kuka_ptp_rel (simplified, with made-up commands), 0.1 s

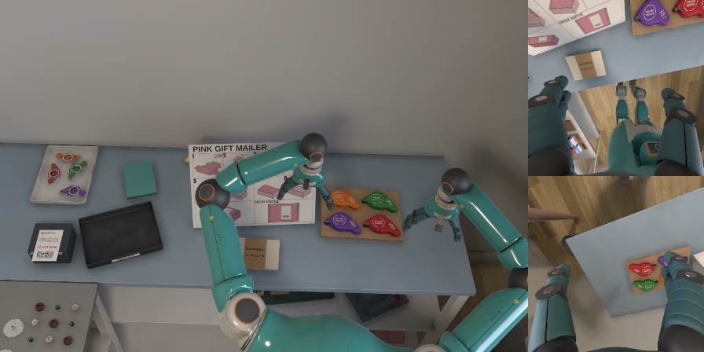R joints 116 66 -65 92 -74 106 145, 509 -200 276, 0 0 -100, 0 100 0, 126, tips 0 -75 146, 12 74 147, -12 74 147. L joints 115 63 -56 95 -73 113 -26, 476 173 316, 0 0 -100, 0 -100 0, 126, tips 0 75 145, 12 -74 147, -12 -74 147. Torso joints 424. Base. Camera -490 55 1652, 60 15 -79, 28 -96 3

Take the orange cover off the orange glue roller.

R: PTP_REL {A1 0.03, A2 -0.62, A3 -0.22, A4 -0.89, A5 -0.25, A6 0.06, A7 -0.35}
L: PTP_REL {A1 -0.21, A2 -0.08, A3 -0.14, A4 -0.67, A5 -0.31, A6 -0.06, A7 -0.72}
SET_base({forward 11.7, left 4.8, turn_left 0.81})
